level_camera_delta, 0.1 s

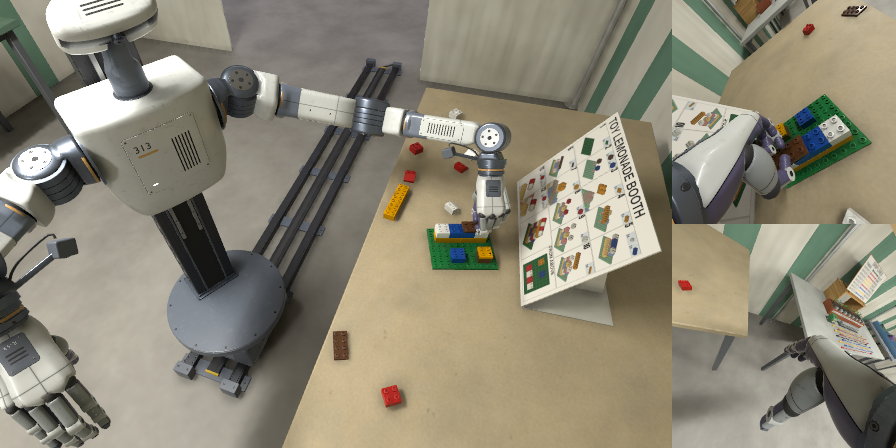R -371 564 189, 0 100 0, 64 0 -77, 96, tips 15 -12 123, 21 106 124, 4 106 125, -13 107 122, -28 104 102. L 328 785 652, 0 100 -1, 2 1 100, 2, tips 18 -34 105, 18 -60 107, 6 -43 75, -10 -40 66, -21 -39 60. Base. Camera 838, -3 76 65, 100 3 0

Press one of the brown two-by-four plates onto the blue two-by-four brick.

R501500500 L499520501501500500501t500501501i499499501m500500500r500500500l500500499 B500500500
